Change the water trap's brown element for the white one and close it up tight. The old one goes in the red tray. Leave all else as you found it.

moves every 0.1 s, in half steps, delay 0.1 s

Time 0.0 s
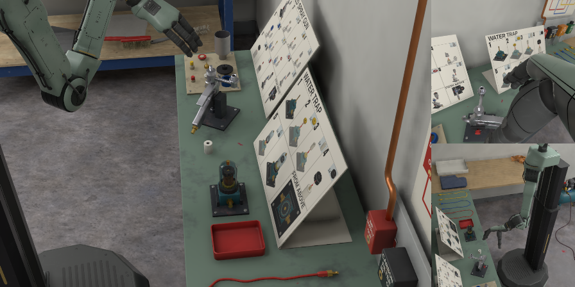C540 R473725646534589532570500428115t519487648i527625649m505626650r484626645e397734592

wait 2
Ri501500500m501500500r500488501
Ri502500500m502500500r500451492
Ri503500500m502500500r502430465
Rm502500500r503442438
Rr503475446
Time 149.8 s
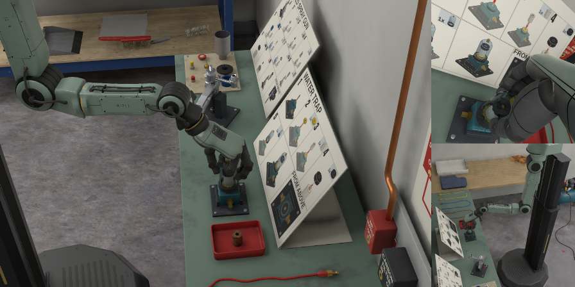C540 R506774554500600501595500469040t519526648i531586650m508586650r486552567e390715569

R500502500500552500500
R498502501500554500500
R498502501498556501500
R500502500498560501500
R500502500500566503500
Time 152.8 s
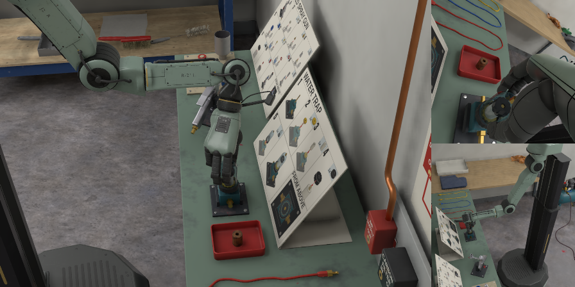C540 R506775554499600501474501403053t520520649i531592650m509592650r486548575e428705575

R500500500499416498500r500500503
R500500500500418497500r500500502
R500498500500422497500
R500498500500426497500
R500500500500432497500
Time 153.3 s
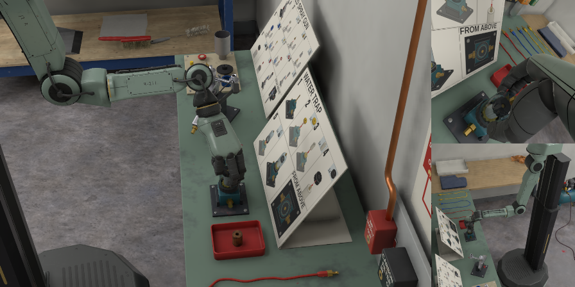C540 R506775554499600500549501413053t520520649i531592650m509592650r486548579e404713572

R500500500500438497500
R502498499500442497500
R502498499500444497500
R500498500500448497500
R501498502500450497500
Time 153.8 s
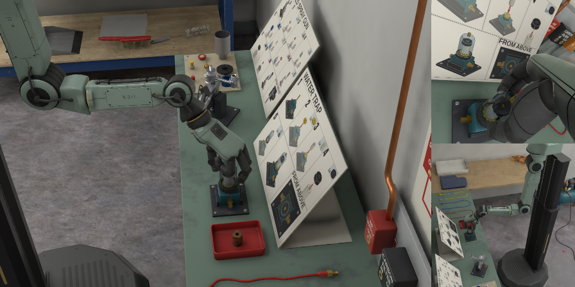C540 R506775554499600500591501458053t520520649i531592650m509592650r486548579e391714569

R500500500502450499500
R500500500502450499500
R502500499502450499500
R502500499500450500500
R500498500500450500500
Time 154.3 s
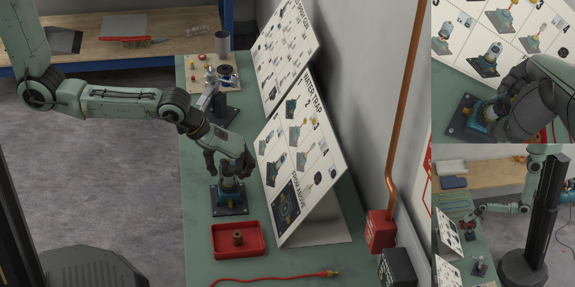C540 R506775554500600500600500505053t520520649i531592650m509592650r486548579e392714568

R500498500502448499500
R500500500501446502500
R502500499501442502500
R500500497501436502500
R499500498500432500500
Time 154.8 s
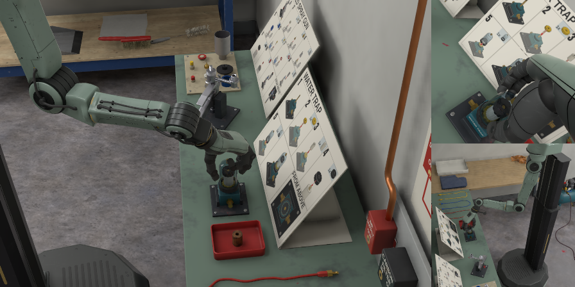C540 R506775554500600500582500557053t520520649i531592650m509592650r486548579e403713563

R500500500500426500500
R500500500500422503500
R502500499500418503500
R502500499500416503500
R500498500500414503500
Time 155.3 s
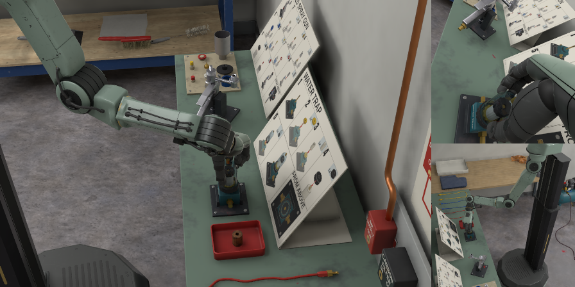C540 R506775554501600500521500598053t520520649i531592650m509592650r486548579e425705554

R500498500500414503500
R500498500500416503500
R498498501500416503500
R498498501498414501500
R500498500497420503500
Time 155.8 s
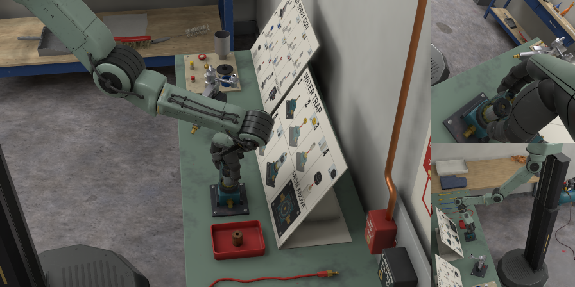C540 R506775554501600501443500582053t520520649i531592650m509592650r486548579e449690552

R500498500497450503500
hold
hold
hold
Rt500502500i500499500m500498500
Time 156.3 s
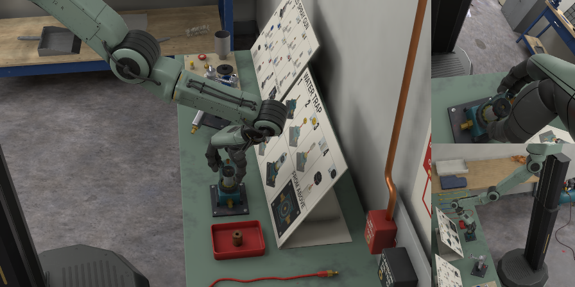C540 R506774554500600500426500568053t520520649i531592650m509592650r486548579e455685554

Rt500505500i500495500m500495500
R501500502500502500500m500495500
Rt499504500i500495500m500494500
Rt499499500i500496500m500495500
R497500500500508500500t500503500i500499500m499498499
